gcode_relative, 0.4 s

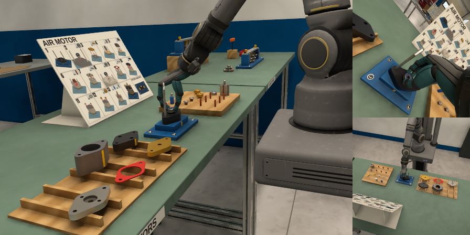R 452 -27 62, 0 1 -100, 100 1 0, 15, tips 12 26 104, 18 53 105, 3 54 105. Base. Camera 50 783 306, 41 -86 -29, -91 -42 -5

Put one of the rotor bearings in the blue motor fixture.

G91 G1 X0.4 Y0.0 Z-3.6 A0.4 B-0.1 C0.0 S0.4
